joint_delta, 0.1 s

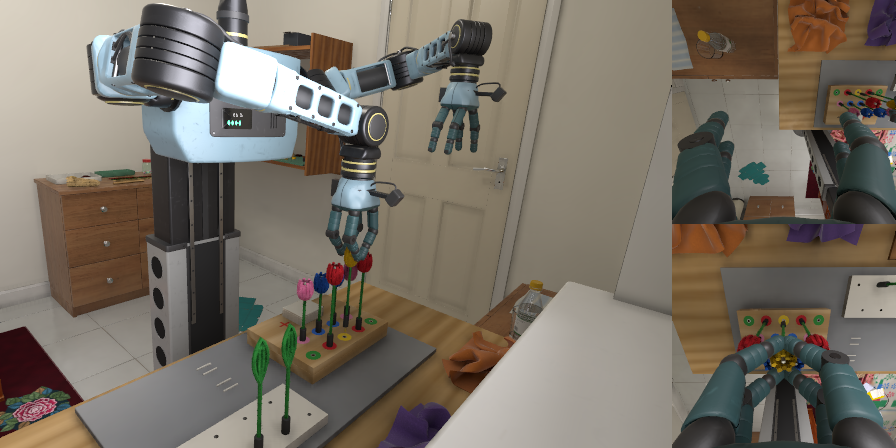R joints 94 16 -104 101 -89 77 -6, 402 8 222, 0 0 -100, 1 -100 0, 0, tips 19 -5 131, 19 5 131, -19 5 130, -19 -5 131. L joints 135 67 -120 108 -71 97 -52, 428 315 405, 0 0 -100, 0 -100 0, 112, tips 19 66 131, 19 -66 131, -19 -66 131, -19 66 131. Torso joints 791. Base. Camera 825 -554 465, -61 74 -27, 76 65 7

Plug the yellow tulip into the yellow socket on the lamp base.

R496500497500497496499500t500514493i500478487m500479488r500522488 L500501500501500500500500
